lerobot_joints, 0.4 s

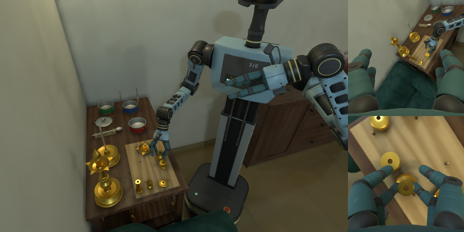R joints -25 16 5 118 24 -65 75, 389 -274 64, 45 14 -88, 29 -96 0, 42, tips 19 -29 131, 19 29 131, -19 17 133, -19 -17 133. L joints 66 40 -27 117 -79 82 -125, 425 49 571, 19 -83 -53, -91 6 -42, 112, tips 19 66 131, 19 -66 131, -19 -66 131, -19 66 131. Torso joints 813. Base. Camera 980 155 867, -69 -40 -60, -52 86 2
{"right_j1.pos": -25.4, "right_j2.pos": 16.4, "right_j3.pos": 4.6, "right_j4.pos": 117.9, "right_j5.pos": 23.6, "right_j6.pos": -65.3, "right_j7.pos": 75.1, "right_grip.pos": 38, "right_thumb_x.pos": 18.6, "right_thumb_y.pos": -29.1, "right_thumb_z.pos": 131.3, "right_index_x.pos": 18.6, "right_index_y.pos": 29.5, "right_index_z.pos": 131.5, "right_middle_x.pos": -18.6, "right_middle_y.pos": 17.1, "right_middle_z.pos": 132.8, "right_ring_x.pos": -18.6, "right_ring_y.pos": -17.0, "right_ring_z.pos": 132.8, "left_j1.pos": 65.7, "left_j2.pos": 39.5, "left_j3.pos": -26.5, "left_j4.pos": 116.8, "left_j5.pos": -79.4, "left_j6.pos": 82.2, "left_j7.pos": -125.5, "left_grip.pos": 100, "left_thumb_x.pos": 18.6, "left_thumb_y.pos": 66.1, "left_thumb_z.pos": 131.0, "left_index_x.pos": 18.6, "left_index_y.pos": -66.2, "left_index_z.pos": 131.0, "left_middle_x.pos": -18.6, "left_middle_y.pos": -66.2, "left_middle_z.pos": 131.0, "left_ring_x.pos": -18.6, "left_ring_y.pos": 66.2, "left_ring_z.pos": 131.0, "t1.pos": 812.7, "forward.pos": 0.0, "left.pos": 0.0, "turn_left.pos": 0.0}

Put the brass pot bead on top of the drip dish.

{"right_j1.pos": -25.1, "right_j2.pos": 17.5, "right_j3.pos": 6.6, "right_j4.pos": 124.0, "right_j5.pos": 24.9, "right_j6.pos": -71.6, "right_j7.pos": 76.8, "right_grip.pos": 38, "right_thumb_x.pos": 18.6, "right_thumb_y.pos": -28.9, "right_thumb_z.pos": 131.3, "right_index_x.pos": 18.6, "right_index_y.pos": 29.8, "right_index_z.pos": 131.4, "right_middle_x.pos": -18.6, "right_middle_y.pos": 4.7, "right_middle_z.pos": 129.0, "right_ring_x.pos": -18.6, "right_ring_y.pos": -5.3, "right_ring_z.pos": 129.2, "left_j1.pos": 65.6, "left_j2.pos": 39.6, "left_j3.pos": -26.4, "left_j4.pos": 117.0, "left_j5.pos": -79.4, "left_j6.pos": 82.2, "left_j7.pos": -125.4, "left_grip.pos": 100, "left_thumb_x.pos": 18.6, "left_thumb_y.pos": 66.1, "left_thumb_z.pos": 131.0, "left_index_x.pos": 18.6, "left_index_y.pos": -66.2, "left_index_z.pos": 131.0, "left_middle_x.pos": -18.6, "left_middle_y.pos": -66.2, "left_middle_z.pos": 131.0, "left_ring_x.pos": -18.6, "left_ring_y.pos": 66.2, "left_ring_z.pos": 131.0, "t1.pos": 812.9, "forward.pos": -0.1, "left.pos": 0.2, "turn_left.pos": 0.0}
